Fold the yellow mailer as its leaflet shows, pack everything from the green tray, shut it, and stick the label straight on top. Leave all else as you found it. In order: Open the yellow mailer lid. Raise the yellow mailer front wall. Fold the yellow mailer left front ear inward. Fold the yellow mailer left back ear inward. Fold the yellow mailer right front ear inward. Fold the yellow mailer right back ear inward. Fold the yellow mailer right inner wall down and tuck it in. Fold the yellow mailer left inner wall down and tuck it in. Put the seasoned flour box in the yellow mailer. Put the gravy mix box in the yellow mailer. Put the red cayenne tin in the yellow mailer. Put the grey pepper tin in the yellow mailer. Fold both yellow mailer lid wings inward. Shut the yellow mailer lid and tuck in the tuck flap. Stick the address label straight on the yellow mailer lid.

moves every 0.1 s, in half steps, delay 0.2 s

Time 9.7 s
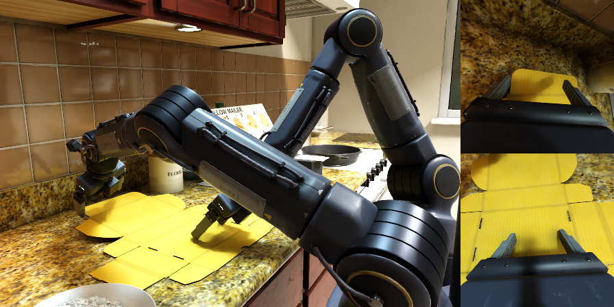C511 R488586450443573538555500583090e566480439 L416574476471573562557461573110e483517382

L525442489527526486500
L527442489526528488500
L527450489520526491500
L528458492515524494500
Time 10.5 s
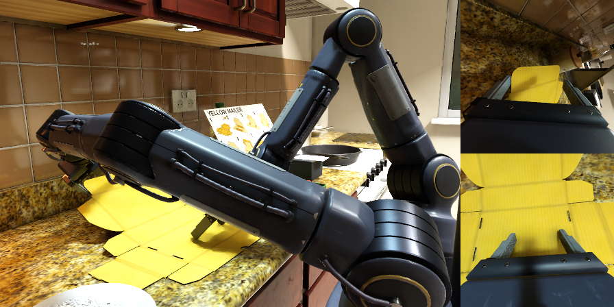C511 R488586450443572538556500583090e566480439 L422555469502555583568438540110e474521363

hold
hold
L513490506503506500500
L520482504502512501500
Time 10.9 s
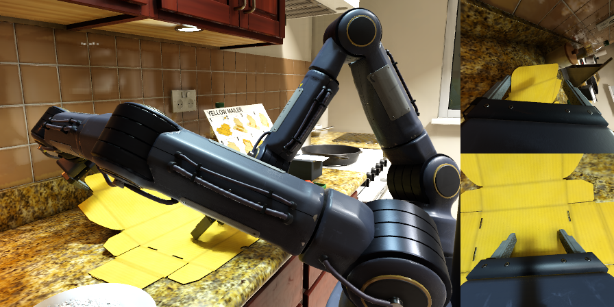C511 R488586450443572539556500583090e565480439 L423553469505554584569437536110e474521363

L536462494501520508500
L554442485498528514497
L565436476497532519500
L567442473496532520488
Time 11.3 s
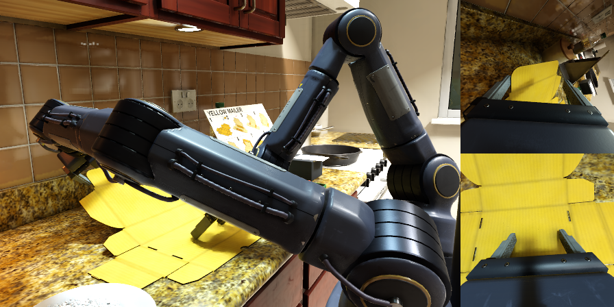C511 R488586450443572539556500583090e565480439 L427549467510555583575441530110e475520362

L568448465494530523500
L569456464494526526491
L569462458493524528500
L569468458491524529488
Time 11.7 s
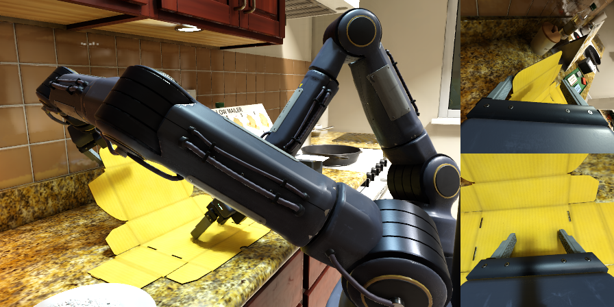C511 R488586450443572539556500583090e565480439 L438538460517561578588455517093e479511356

L564476457490522531500
L561484457489518529488
L559488458487516531500
L559492461484516531490
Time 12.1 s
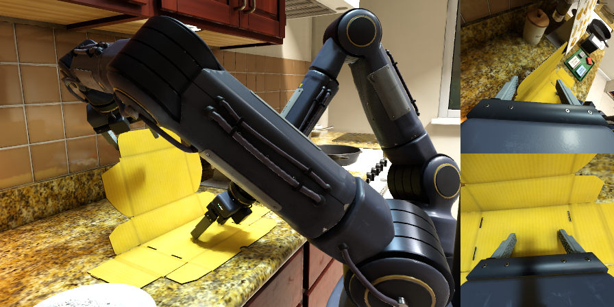C511 R488586450443572539556500583090e565480439 L451532451514569571597475505073e486500347

L559496458484514531500e553458464
L561502457482514532494e558460465
L561508455479512529500
L563512456478512526493
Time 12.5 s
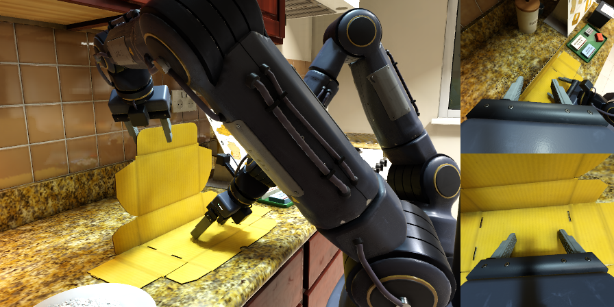C511 R488586450443572539556500583090e565480439 L462531442504578562600497497052e497490339

L561518455478512526500
L561524455477512525500
L566530456478508521500
L571536455483504514500
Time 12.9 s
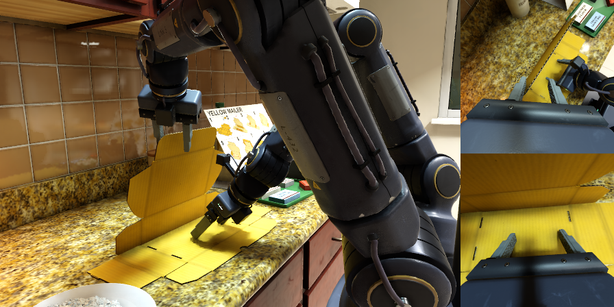C511 R488586450443572539556500583090e565480439 L475534433492586550598516488045e510482333

L571544455487502510500
L564548457488502508500
L540532474
L515512492
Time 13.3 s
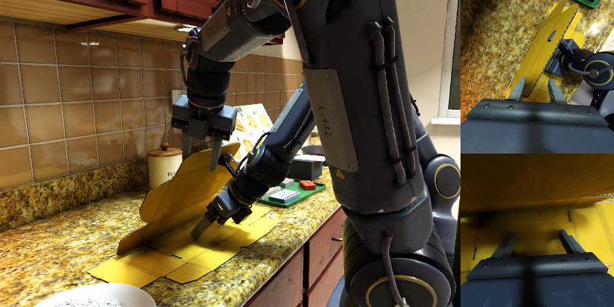C511 R488586450443572539556500583090e565480439 L489543423484590540595524482045e524477328

hold
hold
hold
hold
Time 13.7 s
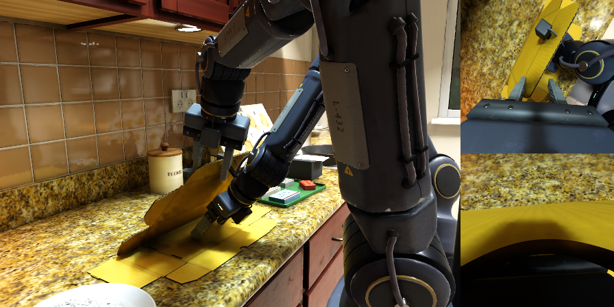C511 R488586450443572539556500583090e565480439 L492545421483591539595525482045e528476327

L502502501
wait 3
L496500502498504499500
L486498504498506499500
L464480515498504499500
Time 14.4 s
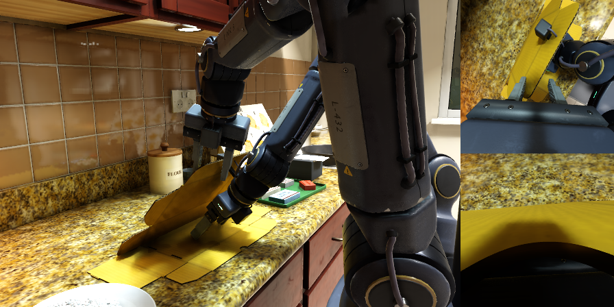C511 R488586450443572539556500583090e565480439 L492546421483591538595525481045e528476327

L443460525498500496500
L424456525495500493500
L417464512495500493500
L415474492495500493500
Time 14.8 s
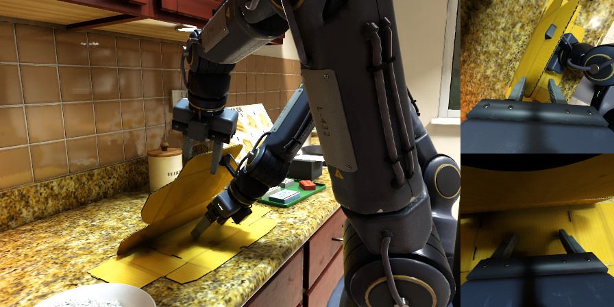C511 R488586450443572539556500583090e565480439 L486541424486592538595523479045e521478330

L420482475494496492500
L463502464492484491500
L506520458494470492500
R504518495 L532530459494462492500
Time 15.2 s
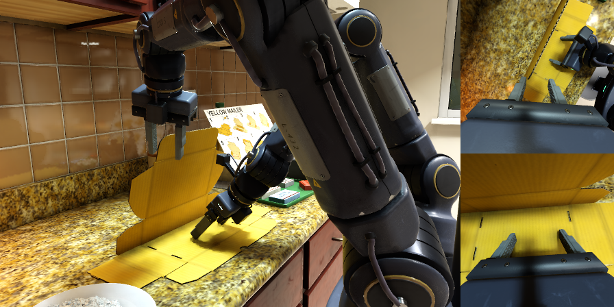C511 R488586450443572539556500583090e565480439 L469536423491594534596517478045e510482334

R504510495 L533532460494462492500
R504504495 L535534464492462491500
R504498495497494495500 L537536465492462491497
R503498497490496487500 L540540471494462492500
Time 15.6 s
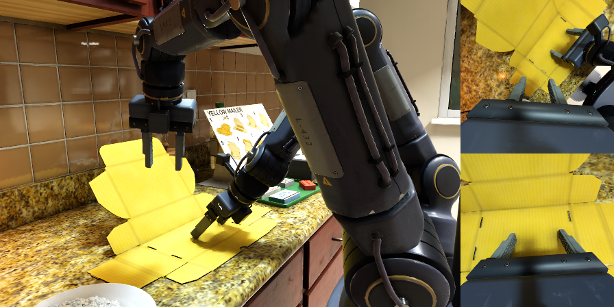C511 R488586450443573539556500583090e566480439 L472541415490596527599510501045e516480331

R502498501487500479500 L540542474494462492500
R500498503482500475500 L539542481492464491500
R502500501481500473500 L538544485492464491500
R500500500481502473500 L540548489492462491500
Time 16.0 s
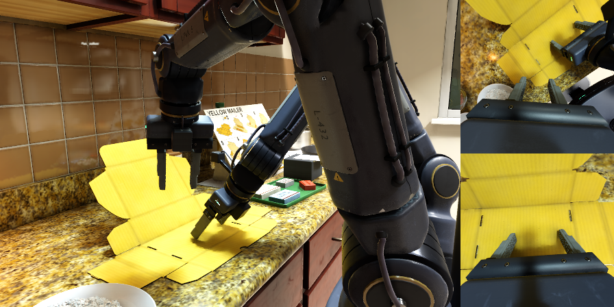C511 R488586450449579534555500583090e567480443 L479549409489597520596505528043e522478329

R501502498483502473500 L540548492492462491500
R501502498483500473500 L541548495492462491500
R503502500482500475500 L538550495494462492500e476508514
R503502500482502475500 L538550498494462492500
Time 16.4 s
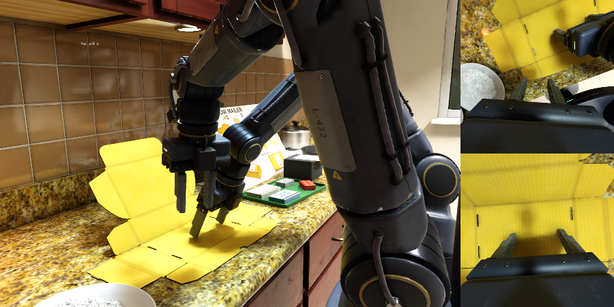C511 R487586450466591523556500583090e565482454 L487559406492599512585501552042e521477331

R502502501482502475500 L537550499492462491500
R500502500481502473500 L536550501492462491500
R503502500482502475500 L533554504494464492497
R503506500488500483500 L536564507495472493500
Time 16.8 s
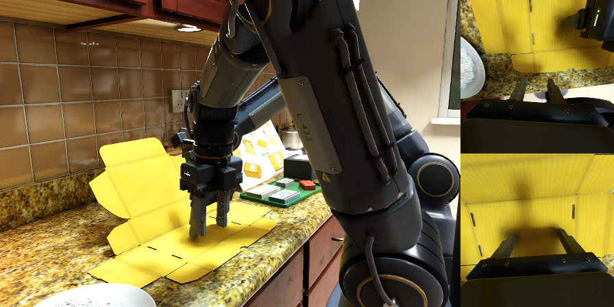C511 R487586450484598511557500582090e561487461 L494569406495600505568500573042e516479334

R503510500497500495500 L536564509498482496500
R503512500 L526544506498490499500
R503514500 L512518502
R503520500
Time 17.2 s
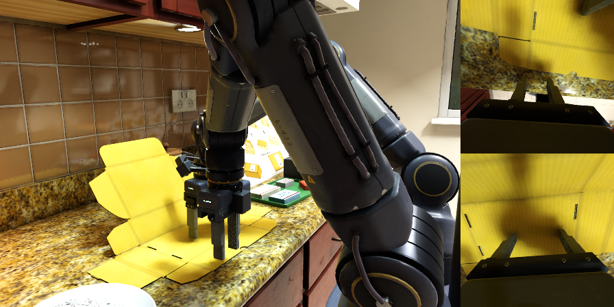C511 R487587450496600503557500582090e557492465 L501582407500600500552500586039e509481341

R503526500
hold
hold
R503526500
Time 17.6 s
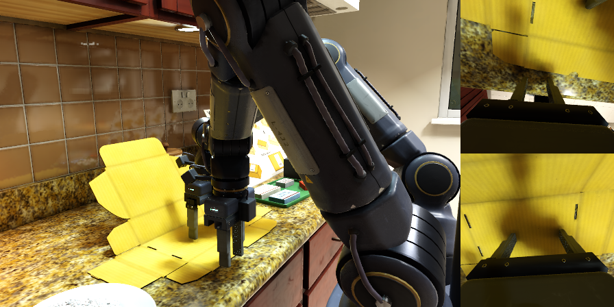C511 R487588450495600503557500582090e557492464 L502584407500600500550500587039e508482343

hold
L500498500
hold
L500498500
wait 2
L498510499
L500520497
L498522499
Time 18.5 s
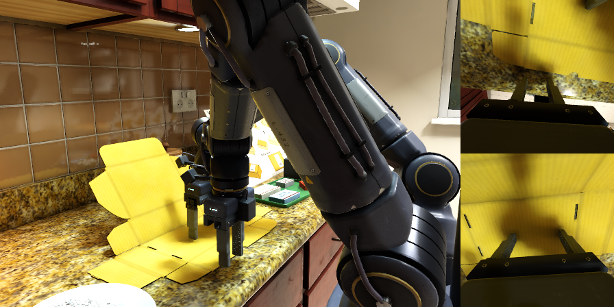C511 R487588450496600503557500582090e557492464 L502584407500600500550500586039e508482343

L497514503
L493508505
L492502506
L491500505
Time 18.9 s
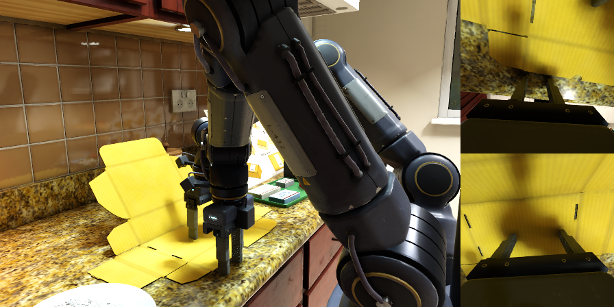C511 R487588450496600503557500582090e557492464 L502588407500600500550500586039e506483345

L491500505
L493500505
L495500503
hold
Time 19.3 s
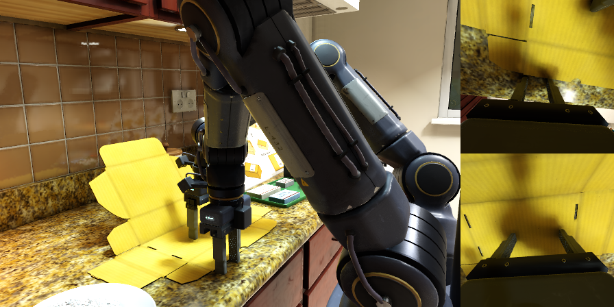C511 R487588450496600503557500582090e557492464 L500588408500600500550500586039e505484345

hold
L493498505503500500500
L493498505506498499500
L492496506511498499500
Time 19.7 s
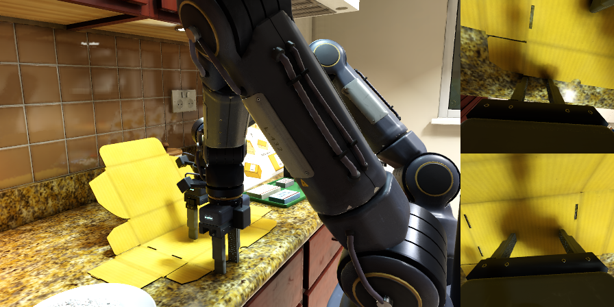C511 R487588450495600503557500582090e557492464 L500588408500600500551500586039e505484346

L492494506515500497500
L491494505511508499500
L491494505507516501500
L492496506505520504500
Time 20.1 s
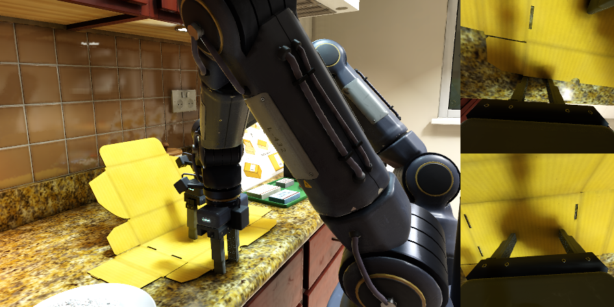C511 R487588450495600503558500582090e557492464 L500588408503600506552493585039e505484343

L495498503505518507500
L495498503513512516500
L495496503519506524500
L493494505524502528500
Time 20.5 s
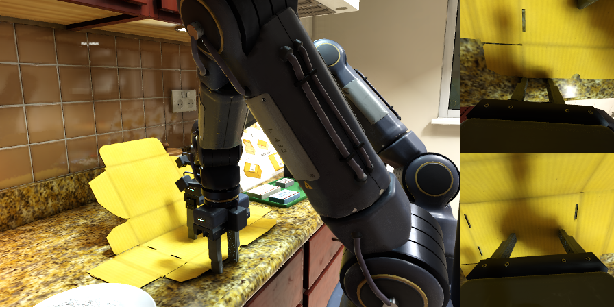C511 R487588450495600503558500582090e557492464 L499588408502600508562493578039e505484341

L493494505526500532500
L492494506527498533500
L494492508528498529500
L494488508528500523500
